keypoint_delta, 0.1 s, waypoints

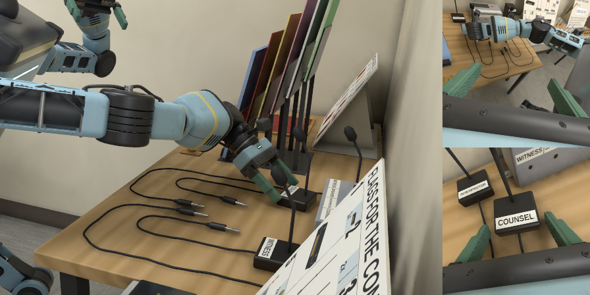R 165 407 918, 69 61 -40, -51 1 -86, 89. L -293 80 1144, 46 50 -73, -79 -14 -59, 110. Camera 434, 2 33 94, 100 -6 0

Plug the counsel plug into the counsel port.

R470476503498503503500503502 L500500500
